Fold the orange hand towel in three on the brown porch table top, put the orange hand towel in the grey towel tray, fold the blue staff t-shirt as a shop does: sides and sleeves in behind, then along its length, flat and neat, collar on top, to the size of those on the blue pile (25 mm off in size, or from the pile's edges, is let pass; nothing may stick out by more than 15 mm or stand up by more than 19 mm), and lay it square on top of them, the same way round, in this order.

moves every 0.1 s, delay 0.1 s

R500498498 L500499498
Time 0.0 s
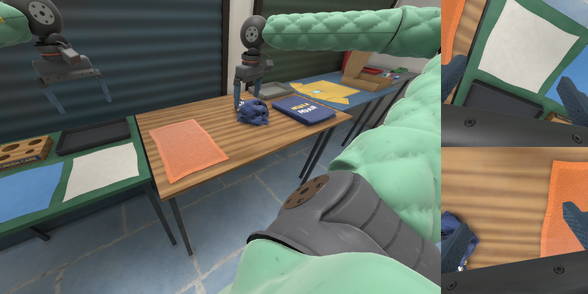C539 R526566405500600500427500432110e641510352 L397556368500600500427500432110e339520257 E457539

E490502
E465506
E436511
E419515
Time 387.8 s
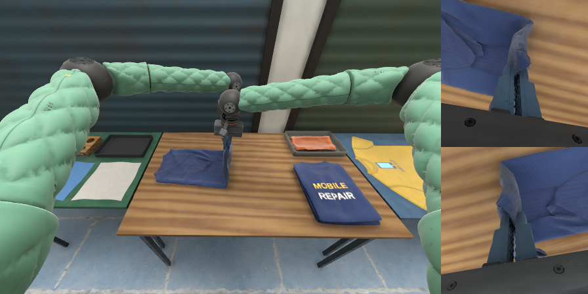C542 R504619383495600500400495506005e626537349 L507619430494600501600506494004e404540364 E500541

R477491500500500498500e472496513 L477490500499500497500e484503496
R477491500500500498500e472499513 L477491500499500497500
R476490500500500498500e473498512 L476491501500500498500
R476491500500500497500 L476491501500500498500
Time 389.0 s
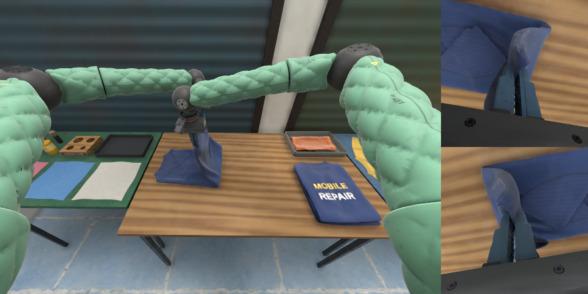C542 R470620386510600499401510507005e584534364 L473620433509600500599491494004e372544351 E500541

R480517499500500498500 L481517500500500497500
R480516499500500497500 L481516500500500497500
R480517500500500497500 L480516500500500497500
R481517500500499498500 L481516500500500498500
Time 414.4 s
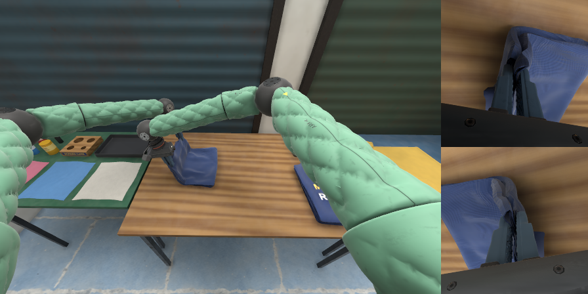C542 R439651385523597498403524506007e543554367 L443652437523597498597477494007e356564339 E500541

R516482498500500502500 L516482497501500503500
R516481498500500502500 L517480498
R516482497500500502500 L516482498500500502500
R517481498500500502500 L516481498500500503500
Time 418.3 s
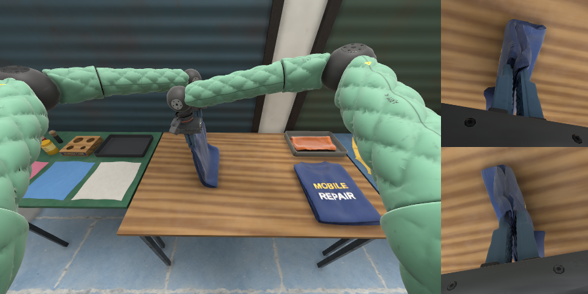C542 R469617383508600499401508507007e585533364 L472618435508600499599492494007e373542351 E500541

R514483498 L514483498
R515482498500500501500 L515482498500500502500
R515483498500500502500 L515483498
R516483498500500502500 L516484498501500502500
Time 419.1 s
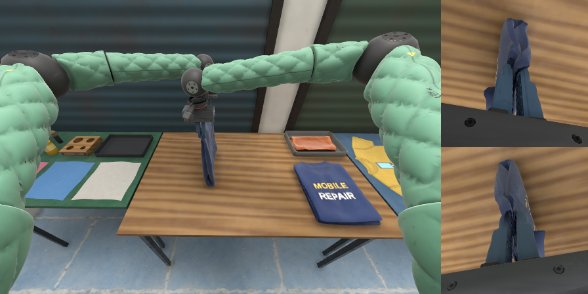C542 R481603383503600500400503506007e601526358 L484604434503600500600497494007e383534355 E500541

R509482498500500502500 L509482498500500502500
R510482498 L509482498
R511483498500499501500e510498496 L510482498500499502500
R510488494500496501500e510498496 L504488494500496501500
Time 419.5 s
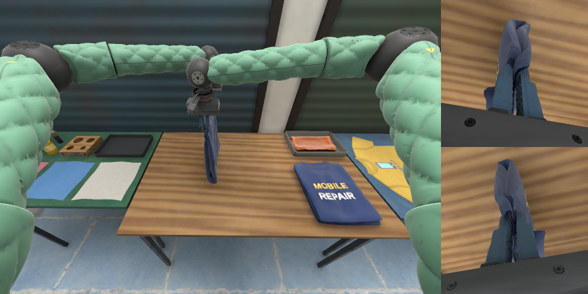C542 R485595382501600500400501506007e606524356 L488596434501600500600499494007e387530356 E500541

R511493489500493501500 L498493489501493500500
R510496487500491500500 L494496487501491500500
R510496487500491500500 L494496487500491500500
R513497486500490500500 L493496485500490500500e496499498
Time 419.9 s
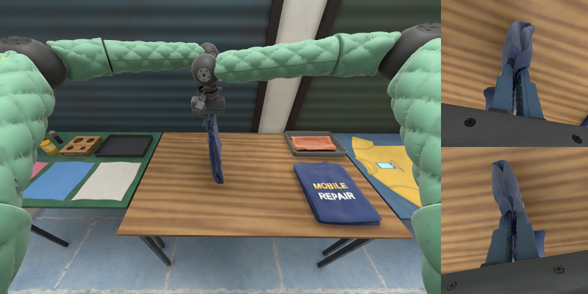C542 R489593378500600500400500495007e611522353 L487594430500600500600500505007e385528355 E500541

R515497486499488500500 L493497482500488500500
R515496485499487500500 L493496481500487500500
R515496485500487500500 L493496481499487500500
R514497486500488500500 L493496481499488500500
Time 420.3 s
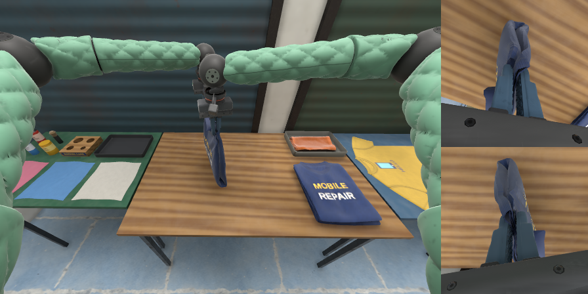C542 R495592373500600500403500477007e618523351 L484593423500600500597500522007e379525352 E500541

R512497488500489500500 L494497482500489500500e495499497
R511497490500490500500 L495497483500490501500
R512498490500490500500 L495497483500490500500
R512498490500489500500e509505496 L495498483500490500500
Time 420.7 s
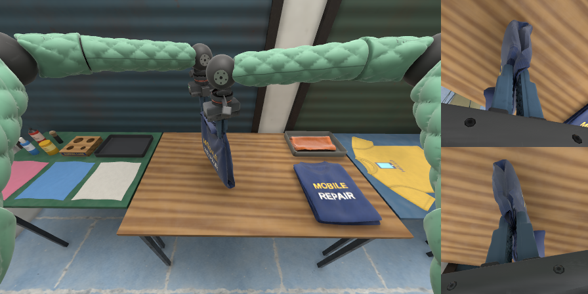C542 R502591368500600500408500460007e625524347 L480592415500600500592500540007e373523348 E500541

R511498490500489500500e508504496 L495497483500490500500
R511497490500490500500e509506496 L495497481500489500500
R512497490499489500500e509507496 L495498479499489500500
R511498491499489500500 L496498479499489500500
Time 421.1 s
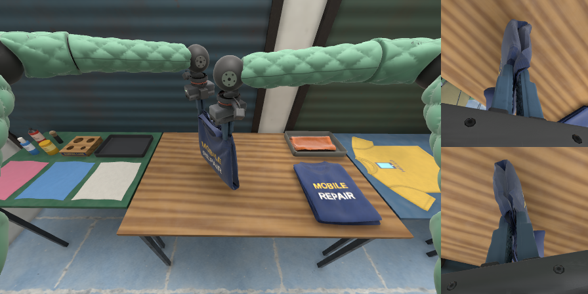C542 R506591364500600500415500447007e629524345 L478592408500600500585500553007e369522345 E500541

R511498491500489500500 L496497480500489500500
R511498491500489500500 L495497480500489500500
R511497491500489500500 L495497479500489500500e495498496
R510498492500489500500 L496498478500489500500e496497496
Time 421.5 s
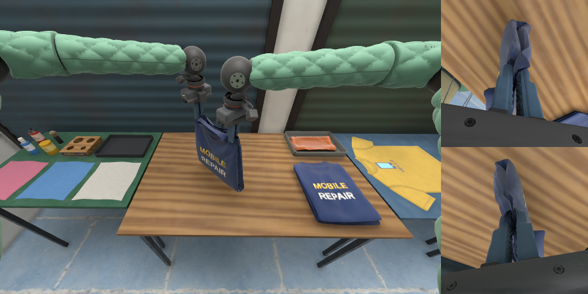C542 R511591361500600499426500432007e635526341 L476592398500600500573500568007e364520341 E500541

R510498492500489500500 L497498477500489500500e497499497
R510498492500489500500 L497499478500489500500e496500497
R509498493500489500500 L497498478500489500500
R509498493500489500500 L497498478499489500500
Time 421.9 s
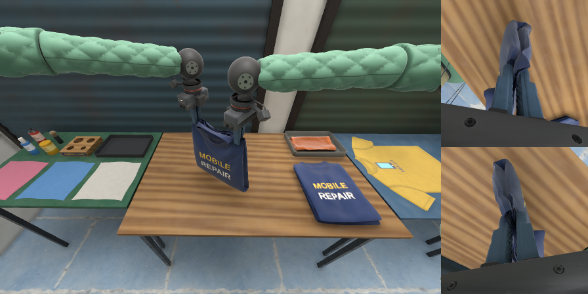C542 R515591358500600500437499422007e639527340 L475592390500600501562499578007e361518339 E500541

R509498493500488500500 L497498478499489500500
R508499494500489500500 L498498478500490500500
R507499494500490500500 L499498478500490500500
R507498494500490500500e505502497 L499499478500490500500e499497497
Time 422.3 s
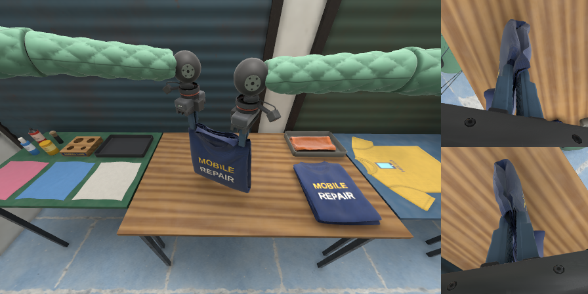C542 R519591356500600499451499413007e642529337 L474592381500600500549500587006e357517336 E500541

R507498495500489500500 L499499478500490500500
R507499494500489500500 L499498477500490500500
R506499494500490500500 L499499477499489500500
R506499495500489500500 L500499476499489500500
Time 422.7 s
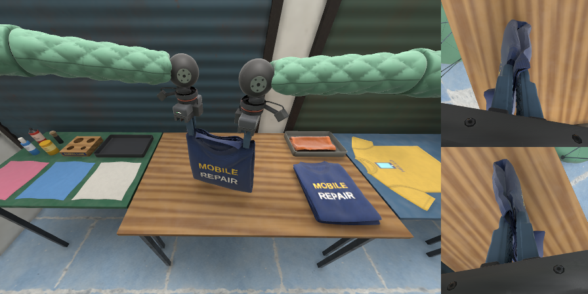C542 R522591354500600499466499406007e645529335 L473592372500600500535500594006e355515333 E500541

R506499495500488500500 L501499474500488500500e500496498
R506499494500487500500 L501499472500487500500
R506499493501487500500 L501499472500487500500
R505500494501489500500 L502500475500489500500
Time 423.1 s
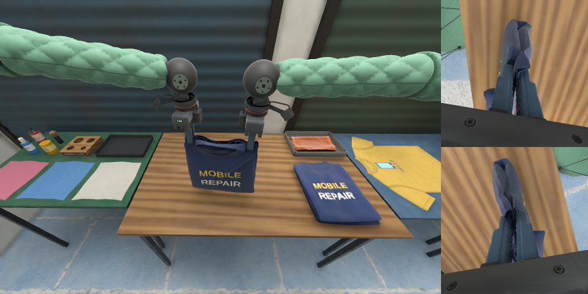C542 R525591352500600500486500401007e649531332 L473592359500600500514500599006e353513330 E500541

R504500496500490500500 L502500478500490500500
R503500496499491499500 L502500479499491500500e503497501
R502500496500492499500 L502500482499492500500
R501499497500495500500 L501499488500495500500
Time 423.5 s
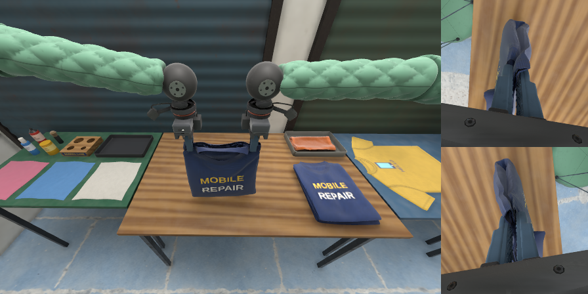C542 R526592351500600500500500400007e650533332 L474593351500600500500500600006e353511329 E500541

hold
L500498498
hold
hold
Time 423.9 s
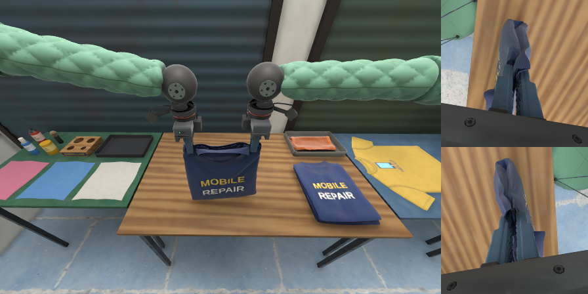C542 R526592350500600499501499400007e650533332 L474593350500600500499500600006e353510329 E500541

R500499499
R499499499501499500500 L499499499
R498499498
L499499498
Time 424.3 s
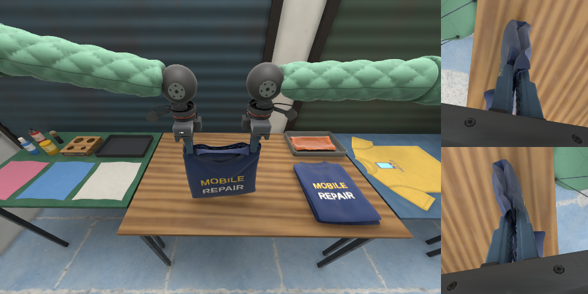C542 R526592350500600500502500400007e650533332 L474593350500600500499500600006e353511329 E500541

hold
hold
R500499499
Re499500501
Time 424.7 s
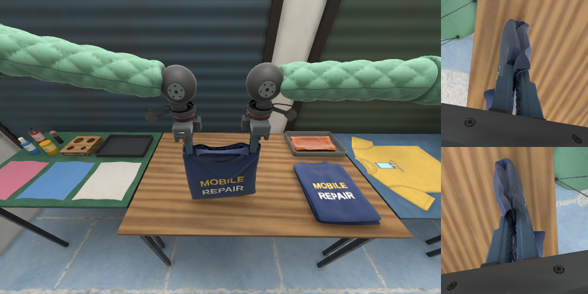C542 R526592350500600500502500400007e650533332 L474593350500600500499500600006e352511329 E500541

hold
hold
hold
hold
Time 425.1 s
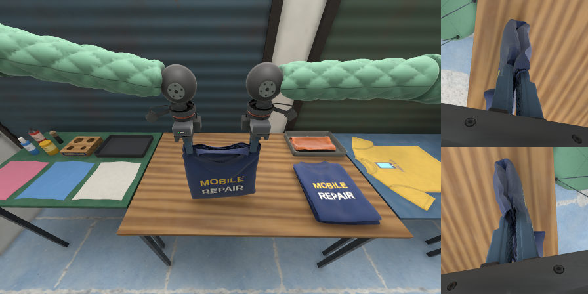C542 R526592350500600500502500400007e650532332 L474593350500600500499500600006e352511329 E500541

hold
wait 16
R500493499 L500491499
R500488499 L500484499
R500486499 L500482498
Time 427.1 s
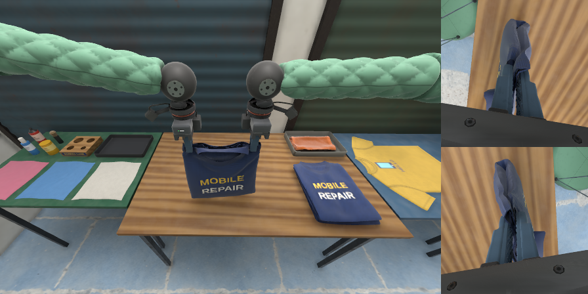C542 R526589350500600500502500400007e650531331 L474589350500600500499500600006e352509328 E500541

R499487499 L500483498
R499491499 L500489499500499500500
R500496499 L500496499
hold
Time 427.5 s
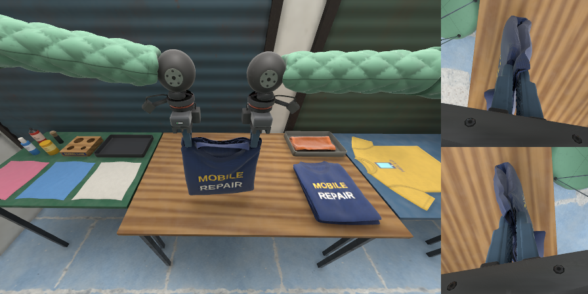C542 R526586351500600500502500400007e650530332 L474585350500600500498500600006e352508327 E500541

hold
hold
B499499500
B499495500
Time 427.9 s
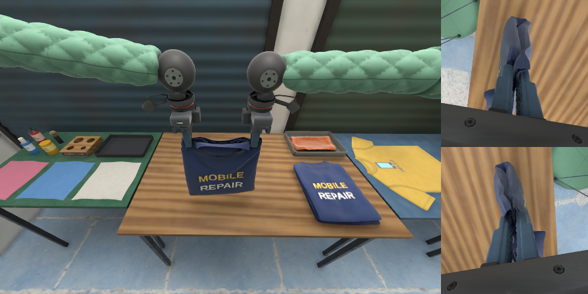C542 R526586350500600500502500400007e650530331 L474585349500600500498500600006e352508327 E500541

R500498498 B498489500
B497483500
B496478500
B496472500
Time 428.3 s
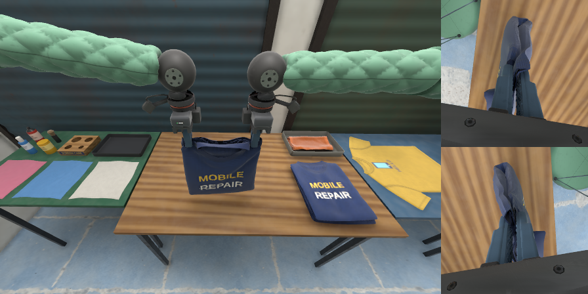C542 R526586350500600500502500400007e651530331 L475585349500600500498500600006e354508327 E500541

B495467500
B494462500
B493458500
B492454500
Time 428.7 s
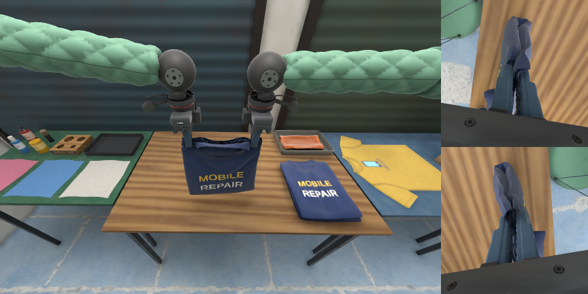C542 R526586350500600500502500400007e648530331 L474585349500600500498500600006e350508327 E500541

B492450499
B492446499
B491444500
B490442500
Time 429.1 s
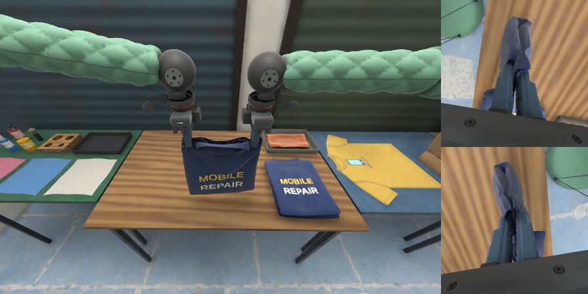C542 R526586350500600500502500400007e647530332 L474585349500600500498500600006e350508328 E500541

B491442499
B491439499
B490438500
B490439500
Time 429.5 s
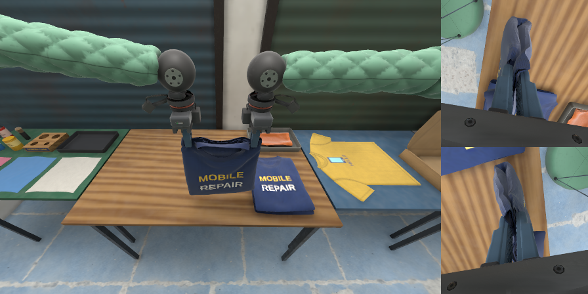C542 R526586351500600500502500400007e647530332 L474585349500600500498500600006e349508328 E500541

B490439499
B490440500
B491443500
B491443500
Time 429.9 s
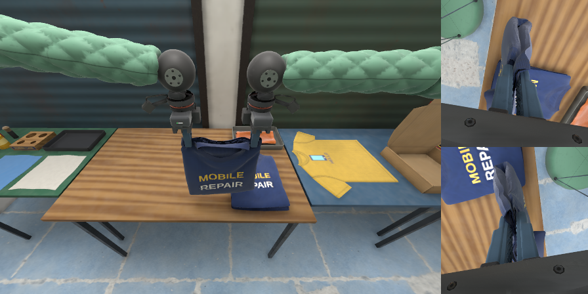C542 R526586351500600500502500400007e646530332 L474585349500600500498500600006e348508328 E500541

B491447500
B492450500
B493454499
B493459499
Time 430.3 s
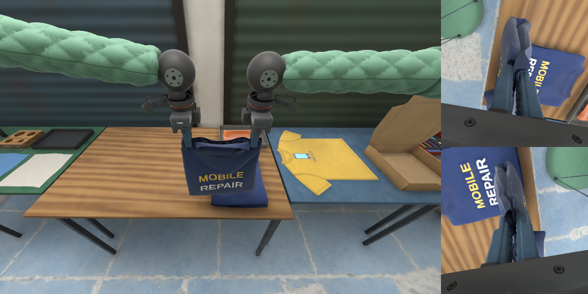C542 R526586351500600500502500400007e649530331 L474585350500600500498500600006e351508327 E500541

L498499499500500500500 B494464500
B495467500
B495472500
B496478500
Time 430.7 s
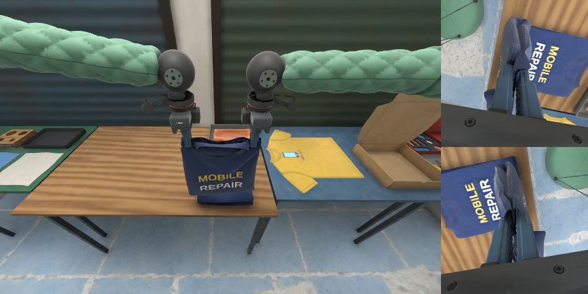C542 R525586351500600500502500400007e649530332 L473585350500600500498500600006e351508327 E500541

B498482500
B499488500
hold
hold
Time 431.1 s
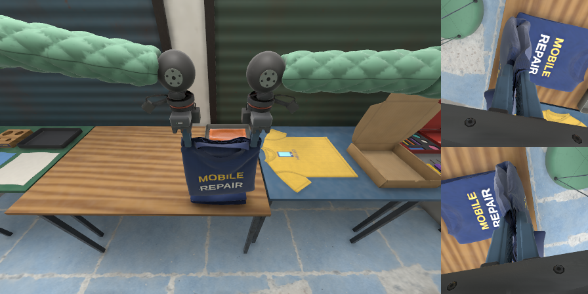C542 R525586351500600500502500400007e648530332 L473585350500600500498500600006e350508327 E500541

hold
hold
hold
hold
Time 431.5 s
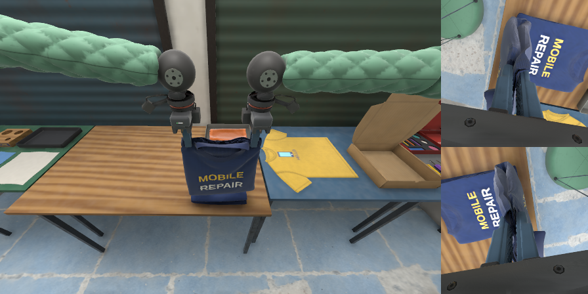C542 R526586350500600500502500400007e650530331 L474585349500600500498500600006e353508327 E500541

hold
hold
hold
hold
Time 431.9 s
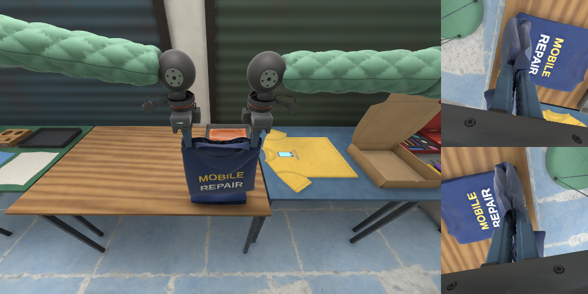C542 R526586351500600500502500400007e650530331 L474585349500600500498500600006e352508327 E500541

hold
hold
hold
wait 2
R498502495 L498502495
